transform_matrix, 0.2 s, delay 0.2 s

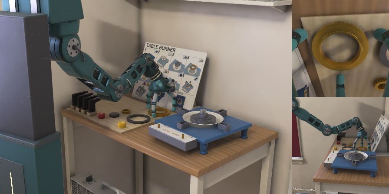R 649 -52 27, 0 -1 -100, -67 75 -1, 125, tips 0 -70 152, 61 35 153, -62 36 152. Base. Camera -923 -949 646, 81 50 -29, 52 -85 0
matrix: -0.745 -0.667 0.003 0.649 -0.667 0.745 -0.005 -0.052 0.001 -0.006 -1.000 0.027; gripper: 0.125; thumb: 0.000 -0.070 0.152; index: 0.061 0.035 0.153; middle: -0.062 0.036 0.152
base: 0.000 0.000 0.000

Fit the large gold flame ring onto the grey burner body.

matrix: -0.746 -0.666 0.004 0.649 -0.666 0.746 -0.005 -0.052 0.000 -0.007 -1.000 0.022; thumb: 0.000 -0.071 0.152; middle: -0.062 0.035 0.152
